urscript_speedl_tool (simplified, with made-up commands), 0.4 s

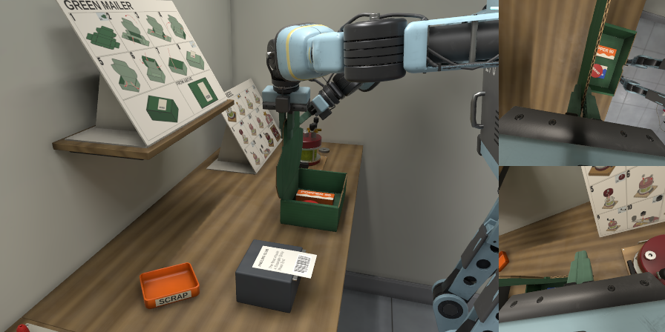R 138 338 1171, -74 67 6, 24 18 96, 0. L 93 298 953, 5 99 14, 95 0 -32, 6. Base. Camera 1286, -1 38 93, 100 2 0

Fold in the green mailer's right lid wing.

right: speedl(in_tool([-0.021, -0.011, 0.012, -0.03, 0.03, -0.01]), a=5)
right: rq_move(255)
left: speedl(in_tool([-0.002, -0.001, 0.007, 0.00, 0.00, 0.00]), a=5)
left: rq_move(255)
set_base([0.000, 0.000, 0.000])
